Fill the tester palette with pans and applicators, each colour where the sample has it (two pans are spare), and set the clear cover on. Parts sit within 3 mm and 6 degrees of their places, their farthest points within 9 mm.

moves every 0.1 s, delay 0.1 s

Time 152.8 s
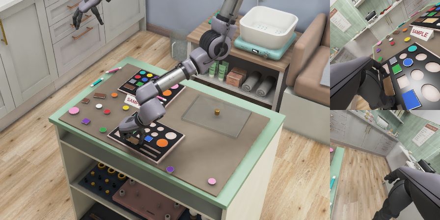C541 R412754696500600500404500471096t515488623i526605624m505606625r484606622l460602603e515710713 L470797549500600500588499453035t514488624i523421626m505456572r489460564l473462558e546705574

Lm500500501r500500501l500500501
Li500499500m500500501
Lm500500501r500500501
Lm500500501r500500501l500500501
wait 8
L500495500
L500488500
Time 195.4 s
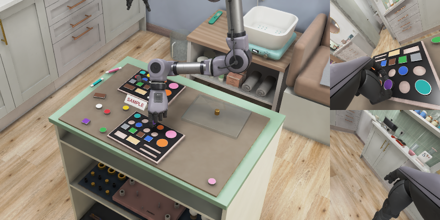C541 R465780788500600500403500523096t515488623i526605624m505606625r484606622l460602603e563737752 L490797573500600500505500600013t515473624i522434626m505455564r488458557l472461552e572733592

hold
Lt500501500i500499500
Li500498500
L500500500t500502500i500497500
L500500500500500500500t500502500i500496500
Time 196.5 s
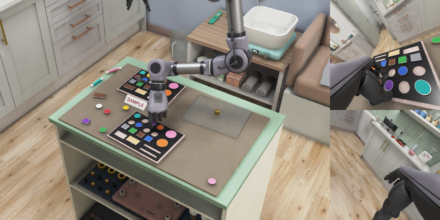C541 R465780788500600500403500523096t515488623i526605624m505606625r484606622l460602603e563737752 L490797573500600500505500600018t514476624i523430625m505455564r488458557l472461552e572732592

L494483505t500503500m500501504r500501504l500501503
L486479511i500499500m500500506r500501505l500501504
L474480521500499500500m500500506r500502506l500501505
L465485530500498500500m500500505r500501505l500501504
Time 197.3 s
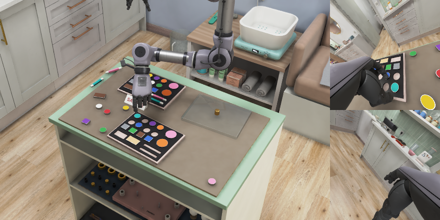C541 R465780788500600500403500523096t515488623i526605624m505606625r484606622l460602603e563737751 L470786589500600500503500600021t515479624i523429625m505457574r489460566l473463559e550739612

L458500535
L457500536500498501500
L458500535
L458500534500499500500
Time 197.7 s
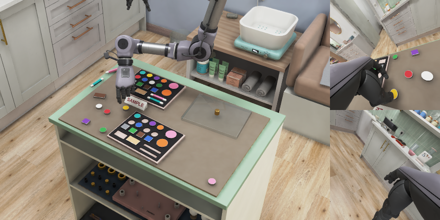C541 R465780788500600500403500523096t515488623i526605624m505606625r484606622l460602603e563737751 L452786603500600500500500600021t515479624i523429625m505457574r489460566l473462560e532737627

L458503534500499500500
L459506534500498500500
L466512529
L472517523
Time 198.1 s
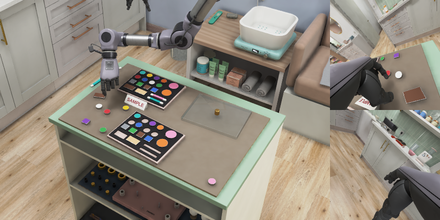C541 R465780788500600500403500523096t515488623i526605624m505606625r484606622l460602603e563737751 L435788617500600500498500600021t515479624i523429625m505457574r489460566l473462560e513728638

L484519514
L493516506
L500511501
L501506499
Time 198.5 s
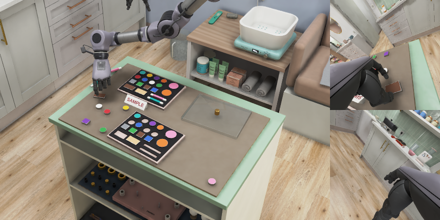C541 R465780788500600500403500523096t515488623i526605624m505606625r484606622l460602603e563737752 L429795622500600500498500600021t515479624i523429625m505457574r489460566l473462560e506722641

hold
hold
L500501500
hold
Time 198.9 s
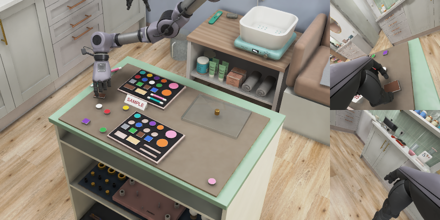C541 R465781788500600500403500523096t515488623i526605624m505606625r484606622l460602603e563737752 L429796622500600500498500600021t515479624i523429625m505457574r489460566l473462560e506722641

L500500500
hold
hold
hold
L501503500
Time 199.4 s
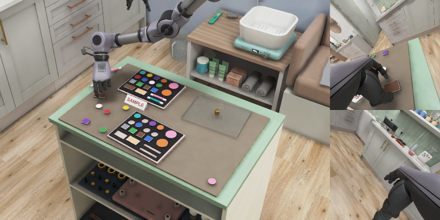C541 R465780788500600500403500523096t515488623i526605624m505606625r484606622l460602603e563737752 L429796622500600500498500600021t515479624i523429625m505457574r489460566l473462560e506722641

L501506500
L501509500
L500509500t500498500i500501500
L500508500t500495500i500505500
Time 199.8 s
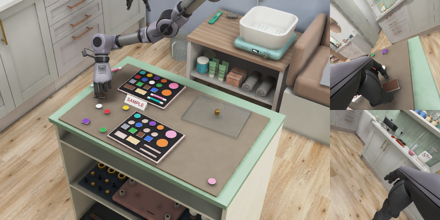C541 R465780788500600500403500523096t515488623i526605624m505606625r484606622l460602603e563737752 L430799622500600500498500600021t515478624i523429625m505457574r489460566l473462560e505722641

L500506500
Lt500495500i500505500
Lt500496500i500505500
Lt500499500i500501500
Lt500495499i499505499m500500498r500500499l500500499
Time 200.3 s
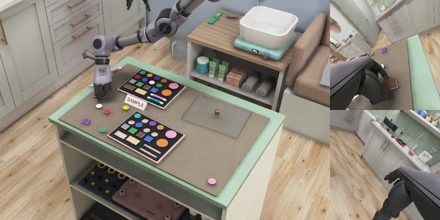C541 R465781788500600500403500523096t515488623i526605624m505606625r484606622l460602603e563737752 L430800622500600500498500600014t515474625i522434626m505457574r489460566l473462560e504721641

Lt501493498i500506498m500500497r500500497l500500497
L500500500t500491498i499508498m500500497
L500497500t501492498m500500497r500500497l500500497
L500492499m500500497r500500497l500500498
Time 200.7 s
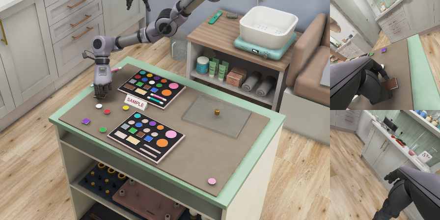C541 R465781788500600500403500523096t515488623i526605624m505606625r484606622l460602603e563737752 L430800622500600500498500600012t514473624i522435626m505457571r489460562l473462556e504721641

L501485497i499508498m500500497l500500498
L503480492500501501500m500500497r500500497l500500498
L509477478500504500500
L516477464500506500500m500500497r500499498l500499498
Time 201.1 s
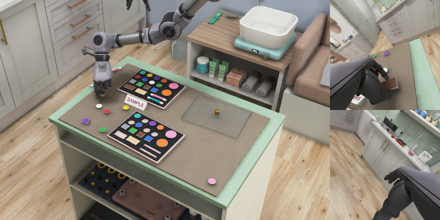C541 R465780788500600500403500523096t515488623i526605624m505606625r484606622l460602603e563737752 L431793618500600500500500600012t514473624i522435626m505456567r489460559l473462554e511726638

L520481453500508500500
L521488450500509500500
L521494450499509500500m500499499r500499499l500499499
L522497449499509500500
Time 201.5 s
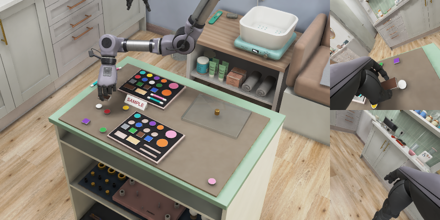C541 R465780788500600500403500523096t515488623i526605624m505606625r484606622l460602603e563737752 L440787599500600500512500599012t514473624i522435626m505456565r488459558l473461552e525735623

L523499447500510500500
L521499449500509500500
L522500448500509500500
L521501449500509500500
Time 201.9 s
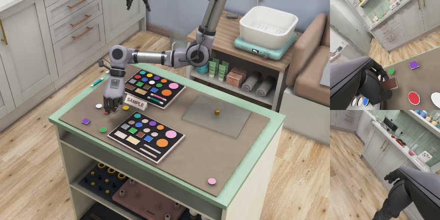C541 R465780788500600500403500523096t515488623i526605624m505606625r484606622l460602603e563737752 L450787575500600500527500596012t514473624i522435626m505456564r488458557l472461552e538735603

L521505449500509500500
L519509455500508500500
L514514467500506500500
L509516479500504500500
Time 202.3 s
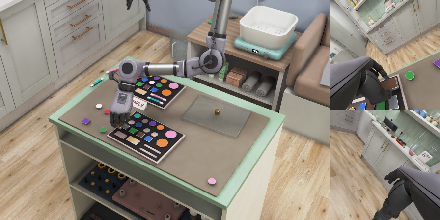C541 R465781788500600500403500523096t515488623i526605624m505606625r484606622l460602603e563737752 L457790560500600500536500593012t514473624i522435626m505456564r488458557l472461552e548730585

L504514491
L501510498
L500506500
L500503500t503493499
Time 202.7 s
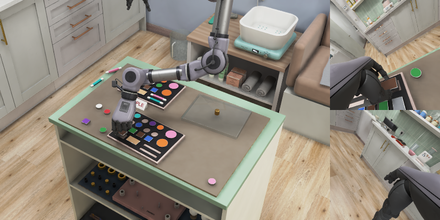C541 R465780788500600500403500523096t515488623i526605624m505606625r484606622l460602603e563737752 L458795557500600500537500593012t514473624i522435626m505456564r488458557l472461552e548730585

L500501500
hold
hold
hold
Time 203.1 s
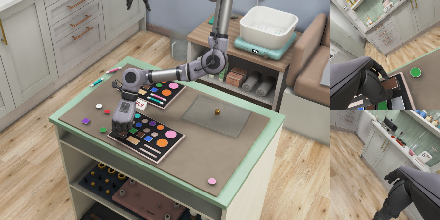C541 R465781788500600500403500523096t515488623i526605624m505606625r484606622l460602603e563737752 L458795557500600500537500593013t516473625i522435626m505456564r488458557l472461552e548730585

hold
L500501500
L501502500500501500500
L501504500t500492498
L500505500t500494499i499506499
L500504500t500498500i500502500
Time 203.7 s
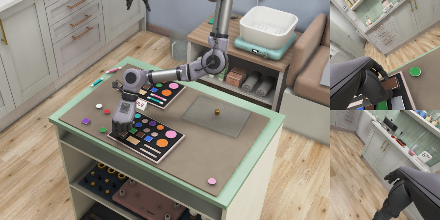C541 R465781788500600500403500523096t515488623i526605624m505606625r484606622l460602603e563737752 L458796557500600500538500592013t515473624i522435626m505456564r488458557l472461552e548730585

Lt501501500i500500499
Li500499500
L500501500t501501500i500499500
Li500499500
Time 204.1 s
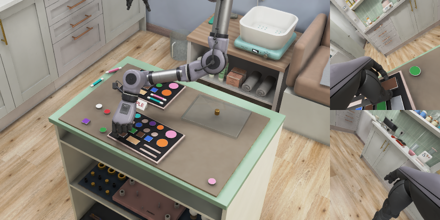C541 R465781788500600500403500523096t515488623i526605624m505606625r484606622l460602603e563737752 L458797557500600500538500592015t516474625i522434626m505456564r488458557l472461552e548730585

L500500500t500503500i500496500
Lt500504500
hold
hold
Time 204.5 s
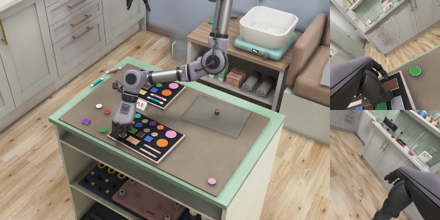C541 R465781788500600500403500523096t515488623i526605624m505606625r484606622l460602603e563737752 L458797557500600500538500592018t516477625i522431626m505456564r488458557l472461552e548730585

Lt500502500
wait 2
Lt500502500
hold
L500499501
L500496501t500503500
L499492501t500505500i500498500m500500502r500500501l500500501
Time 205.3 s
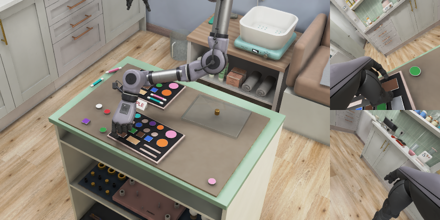C541 R465780788500600500403500523096t515488623i526605624m505606625r484606622l460602603e563737752 L458796557500600500538500592021t516479624i523430626m505456564r488458557l472461552e548730585

L494486502500502500500t499502500m500501505r500501505l500501504
L486482506500504500500t499499500m500500506r500501505l500502505
L472485512500508500500m500500506r500501505l500501505
L461493517500510500500m500500505r500501504l500500504
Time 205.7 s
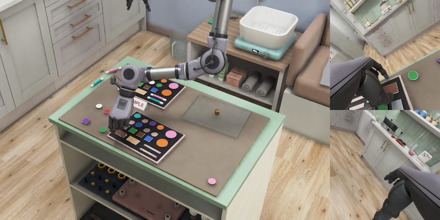C541 R465781788500600500403500523096t515488623i526605624m505606625r484606622l460602603e563737752 L450790561500600500545500589022t515479624i523428626m505456572r489459563l473462558e545730585

L462503517500510500500r500501503l500500502
L469510514500508500500r500500502l500500501
L483514508500505500500
L493513504
